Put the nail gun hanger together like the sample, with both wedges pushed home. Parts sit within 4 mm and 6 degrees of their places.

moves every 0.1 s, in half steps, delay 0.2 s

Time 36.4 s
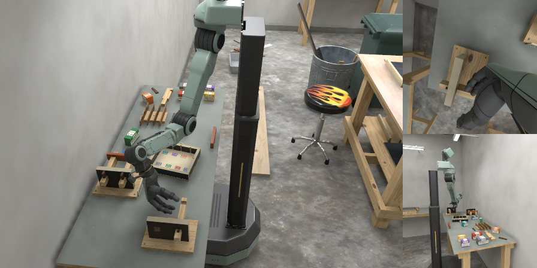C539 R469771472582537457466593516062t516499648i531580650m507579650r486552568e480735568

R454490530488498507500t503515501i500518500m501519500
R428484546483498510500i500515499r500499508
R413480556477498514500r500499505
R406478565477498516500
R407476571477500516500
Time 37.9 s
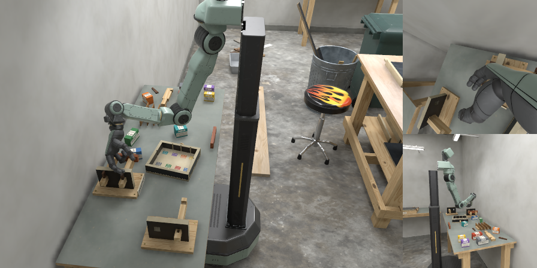C539 R413758527564541435432570478066t519514649i531599650m508598650r487548580e474746604

R474514617491512508500
R480516619494512507500
R484518620494510507500
R486520621494510505500
R490524620497510503500
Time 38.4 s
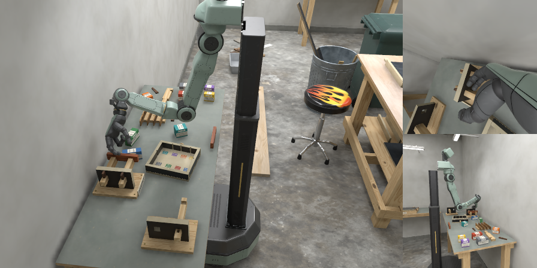C539 R404761560552540424424562481066t519514649i531599650m508598650r487548580e482749616

R495526619499510504500
R497526620499510504500
R499526618497510503500
R501526619499508504500
R500524621501508504500
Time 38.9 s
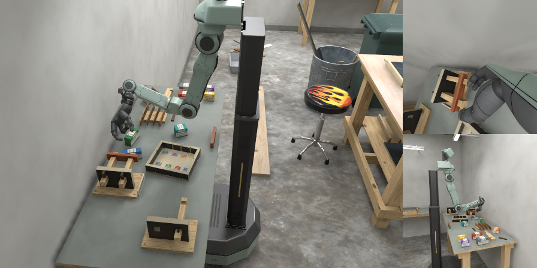C539 R402767593541539418419558487066t519514649i531599650m508598650r487548580e485750625

R502524621501508504500
R505524620501506502500
R507522619501506502500
R507520619503506505500
R509518621505504506500
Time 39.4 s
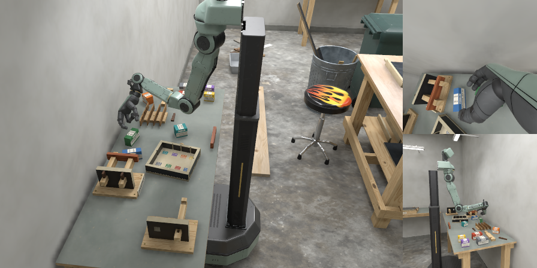C539 R402773626533540414416554493066t519514649i531599650m508598650r487548580e482747636

R511514622507504504500
R511512620509504505500
R513508620511502505500
R517504620513502506500
R522500619515502506500
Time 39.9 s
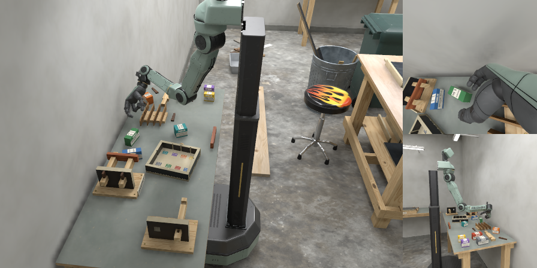C539 R405778660526545415413549500066t519514649i531599650m508598650r487548580e477741652

R526498618516500509500
R531498617520500510500
R538498613523502513500
R543498610525502514500
R550500608525502515500
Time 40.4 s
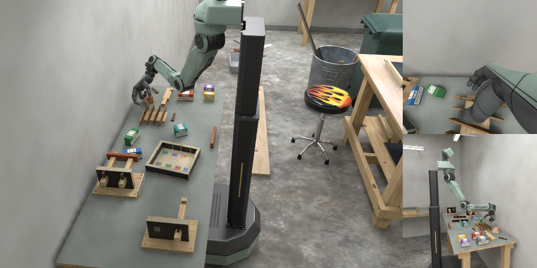C539 R411779693520559422409541508066t519514649i531599650m508598650r487548580e477733668

R555502605528502519500
R560504603532502520500
R565504598533500522500
R570504595534500526500
R570508589536502527500
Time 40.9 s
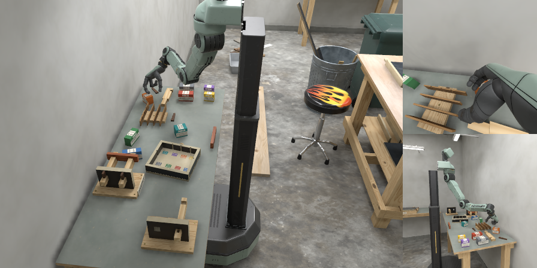C539 R426780724506580440404521518066t519514649i531599650m508598650r487548580e487729678

R561516570535502525500
R546524549529500521500
R522536525517500513500
R505540506
R498526499
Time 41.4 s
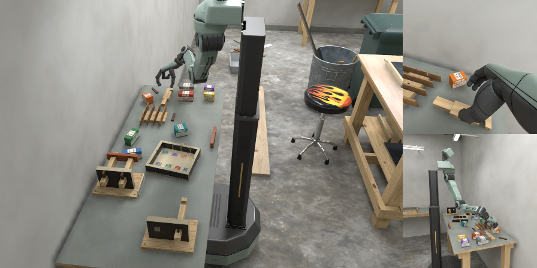C539 R441786745485593466402491520066t519514649i531599650m508598650r487548580e497731679

R498508499
hold
hold
hold
hold
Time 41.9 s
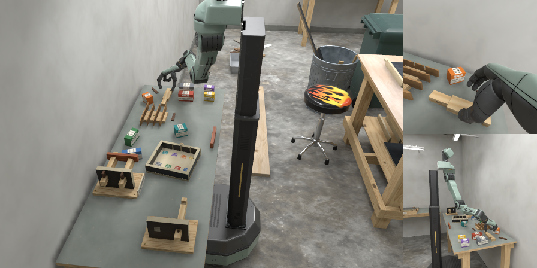C539 R441790745485593466402491520066t519514649i531599650m508598650r487548580e497731679

hold
hold
hold
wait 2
R501518498
R499538496
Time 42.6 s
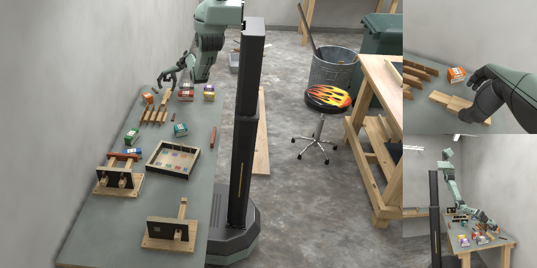C539 R441790745485593466402491520066t519514649i531599650m508598650r487548580e497731679

R499546496
R499544498502498501500
R499538498
R501530498
R500522500
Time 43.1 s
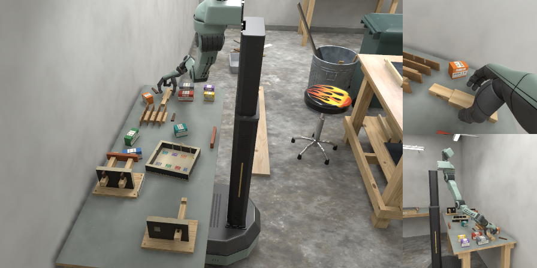C539 R440801744485593466402491519066t519514649i531599650m508598650r487548580e497729681

R500516500
R500510500
hold
hold
Rt499502500i500498501m500498500
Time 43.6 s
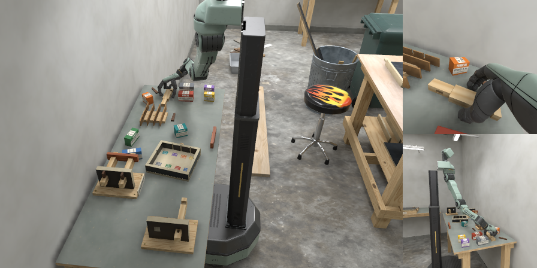C539 R441804744485593467402491519065t520514649i531599650m508598650r487548580e496728683

Rt499505500i500495501m500495500
Ri500495500m500495500
Ri500495500m500494500
Rt499505500i500494500m500494500
Ri500494500m500494500
Ri500494500m500494500
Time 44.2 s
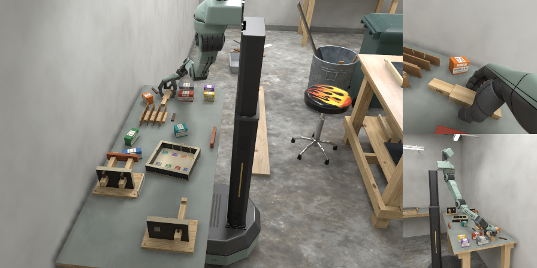C539 R441804744485593467402492519057t521515649i531592650m508591650r487548580e496728683

Rt499505500i500493500m500494500
Rt498506500i500494500m500500499
Ri500493499
Rt498507499i500499499m500502500
Rt499508499
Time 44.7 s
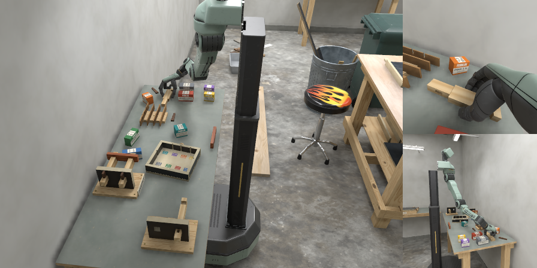C539 R441804744485593467402491519046t521519649i531582650m508586649r487548580e496728683

Rt499506499i499498500m500499500
Rt500511499i499492499m500496499r500500497
Rt500517497i499488498m500493498r500500496
Rt500519496i499488497m500493498
Rt500521496i498486497m500493498r500500497
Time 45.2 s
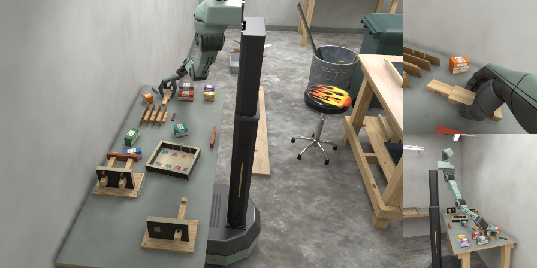C539 R441804744485593467402491519041t521523649i531581650m508584649r487548578e496728682

Rr500500497
Rt501520496r500500497
Rr500501497
Rr500501497
R501500498
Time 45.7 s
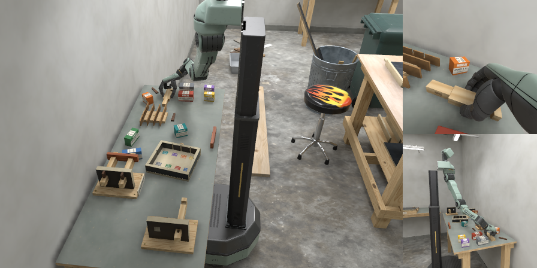C539 R441804744485593467402491519039t520523649i531581650m508582649r487548573e496728682

R500490500r500501497
R500476500
R500460500t502514498i499489497m499496499r500501498
R501450498r500502499
R501450498t503517497
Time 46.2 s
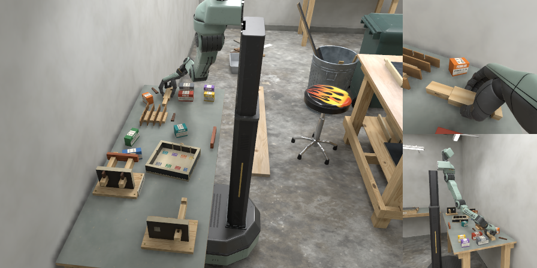C539 R440801744485593467402491519039t519523649i531580651m508582649r487550568e497730680

R500458500t503519497i498488497m500495499
R500476500t503521496i498487496m500494498
hold
hold
hold
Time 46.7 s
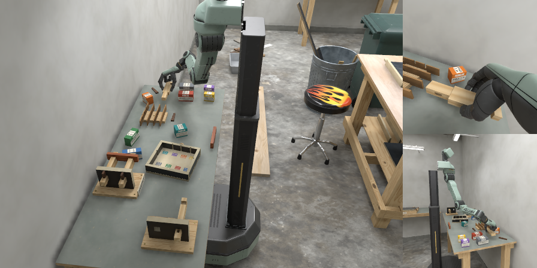C539 R441791744485593467402491519039t519523649i531580650m508582649r487552568e497732678

R486492477497498497500
R472484452493498494500
R458478428491496489500
R451472411489494488500
R448470398487494488500
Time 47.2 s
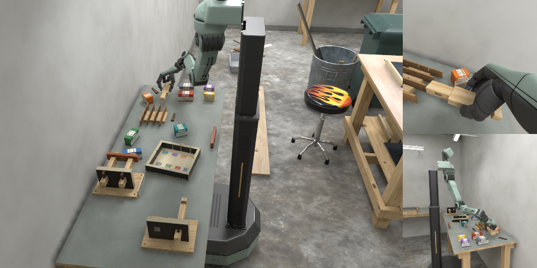C539 R437789737488592464402495518039t519523649i531580650m508582649r487552568e495735672

R450472392487496486500
R451474390487496486500
R456478387487496488500t504521496
R458482386487496488500
R461484384487496486500
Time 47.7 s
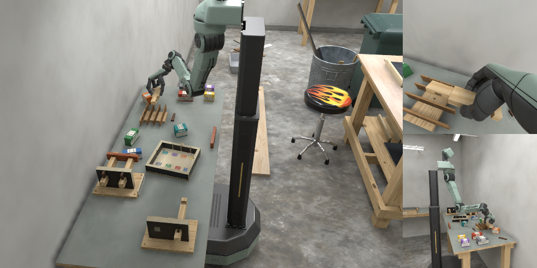C539 R424781707502589454401510514039t519523649i531580650m508582649r487552568e490743656

R463486383487496486500
R464488381489496487500
R466490382489496487500
R467492382487496486500
R467490382487496486500
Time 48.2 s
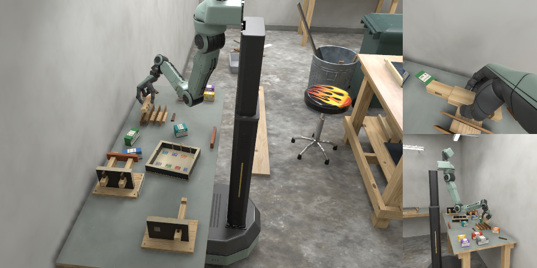C539 R414777674516583447403524509039t520523649i531580650m508582649r487552568e488748642

R467488382490496485500
R470488381490496485500
R472486382490498485500
R474484380490498485500
R476484381492498485500
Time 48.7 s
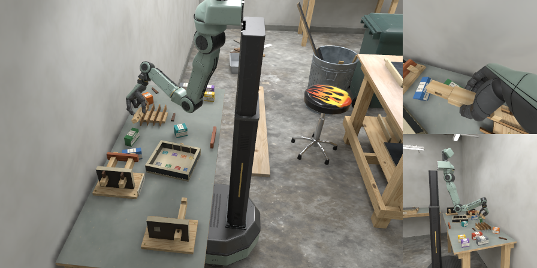C539 R406774638531574440409540502039t520523649i531580650m508582649r487552568e486749632

R479484379492498485500
R481486378492498485500
R483486379492498485500
R487486378492500483500
R500488379494500484500
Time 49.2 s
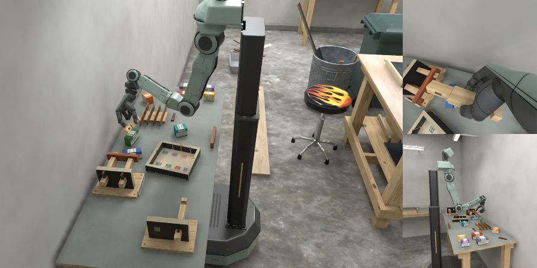C539 R402770607542565437415553498039t520523649i531580650m508582649r487552568e482749624

R512488379494502484500
R524486380494502484500
R535486385494502484500
R547488389497504482500
R554490391497504480500
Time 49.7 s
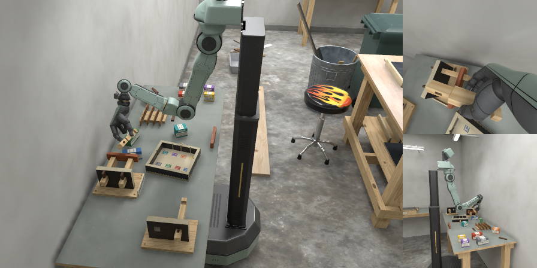C539 R406766574552555434425566496039t520523649i531580650m508582649r487552568e481749616

R563494397496504478500
R570500404497504476500
R579512413500506473500
R588524419503506468500
R587530421508504465500
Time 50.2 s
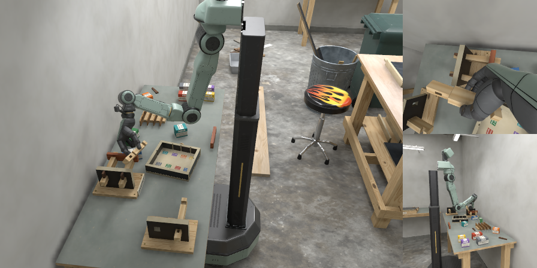C539 R424764545559543432439580498039t520523649i531580650m508582649r487552568e489751610

R584534418511502462500
R577534412514498460500
R571532406516496461500
R566532402520496460500
R563536404522494461500
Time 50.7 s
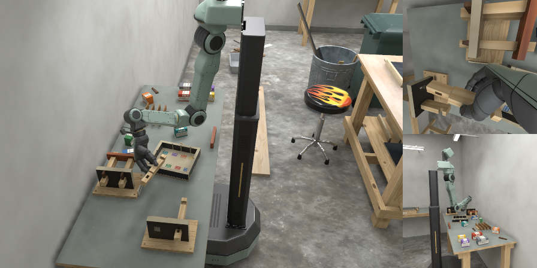C539 R449772523570528435470595508039t520523649i531580650m508582649r487552568e490750603

R550538414520496466500
R533538430516498473500
R513536449508500486500
R500532465
R495520482500500500500
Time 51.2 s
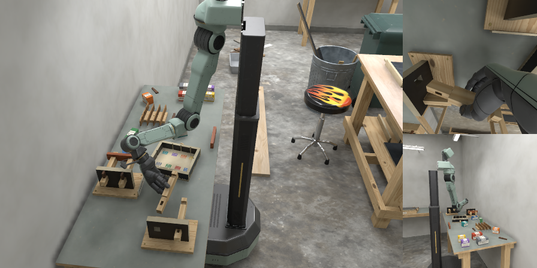C539 R463782500580516441500597525039t521523649i531580650m508582649r487552568e482745589

hold
hold
hold
hold
hold
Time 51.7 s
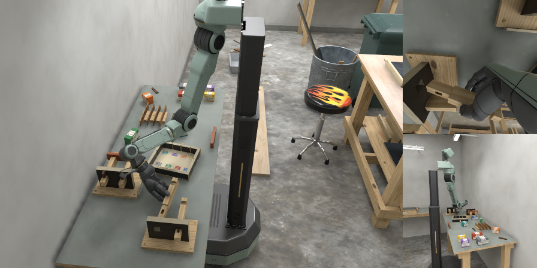C539 R462785497580515442500597526039t521523649i531580650m508582649r487552568e480744587

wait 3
R497496495497500503500
R493496490494500505500
R494498486
R496500484
R498500485
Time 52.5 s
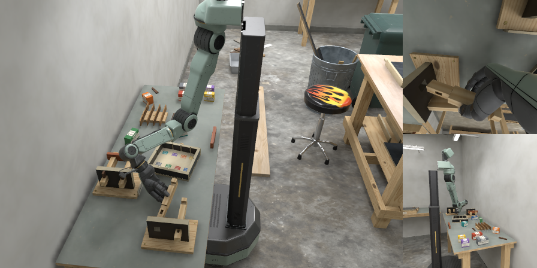C539 R461785495579516441498597523039t521523649i531580650m508582649r487552568e480744586

R499500487
R500500492
R500498494499500502500
R501496496
R505494497
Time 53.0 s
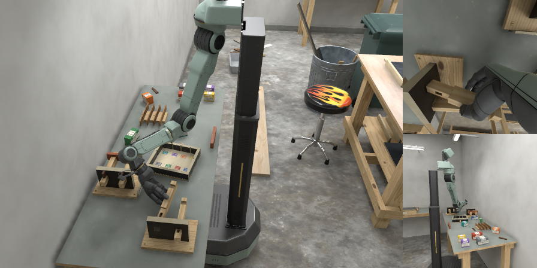C539 R461785492579516441498597523039t521523649i531580650m508582649r487552568e479743584

R506494500
R504494499498498499500
R494504498491492502500
R484514497486486504500t502520496i498485496
R479518494482482503500
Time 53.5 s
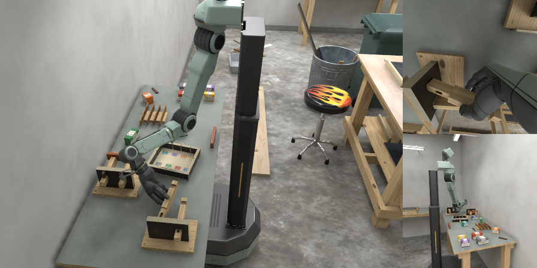C539 R462785491581515443496598520039t522523649i531581650m508582649r487552568e478742583

R478520491482482503500
R481516488486486504500
R485512485491490504500
R490508478
R492504471
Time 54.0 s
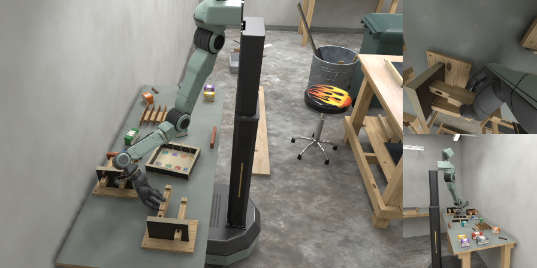C539 R457789489588510454492600506039t521523649i531581650m508582649r487552568e471737577

R494500463500500500500
R495500459
R495500461
R495498465
R498500470
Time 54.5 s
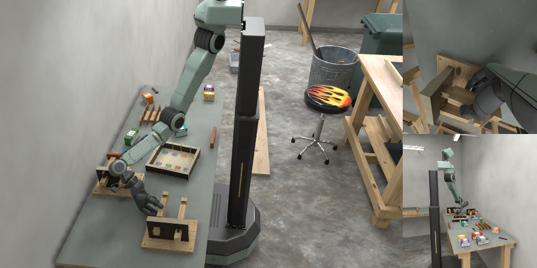C539 R455790479588509454493600505039t521523649i530580650m507581649r487552568e465729568

R498502477
Rt501520496
R499500496
R499500496
hold
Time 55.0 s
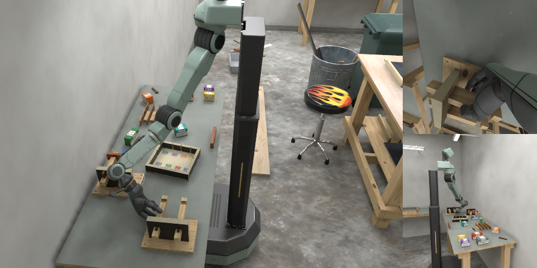C539 R455790475588510454492599506038t520523649i530580650m508581649r487552568e462724563

Rt499491500i500499500m500499500
Rt497482500i501500500
Rt497481500i500499500
Rt498484499i499500500m500501500
Rt499490499i499500500
Rt499493500
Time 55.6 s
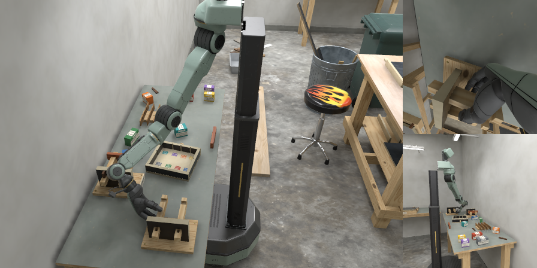C539 R455790474588510454492599506056t517506649i531581650m507581649r487552568e462724563

Rt499497500
Ri500499500
Rt500501500
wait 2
R494500500504500507500
R487498501508500515500
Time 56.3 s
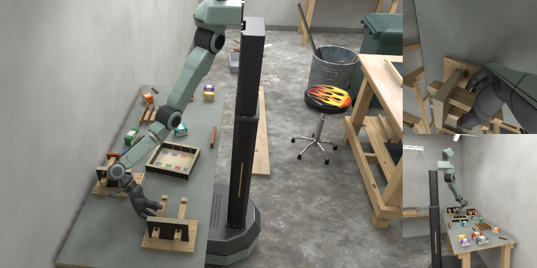C539 R455790474588510454492599505064t516498649i530581651m507581649r487552568e462724563

R485496500509500519500i500501500
R484494499510500522500i500501500
R481484501510500522500i500501500
R481468501511500520500i500499500
R484444499508500515500i500499500
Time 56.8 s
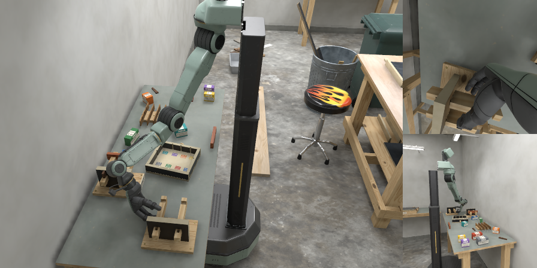C539 R450789474584530456474595514065t516498649i530582651m507582649r487552568e466727564

R490424499505500510500t500501500
R496426501
R500442500
R500468500
hold
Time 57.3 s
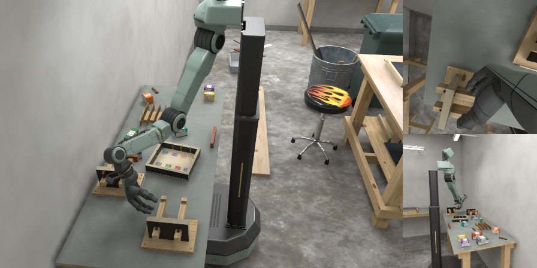C539 R447772475581539457466592519063t516499649i530581651m507582649r487552568e467727564

hold
hold
Ri500503501
Rt501497500i499513502m499491495r500500501
Rt502493500i496524502m499475474r500498504
Rt503490499i492534498m500473455r500499506
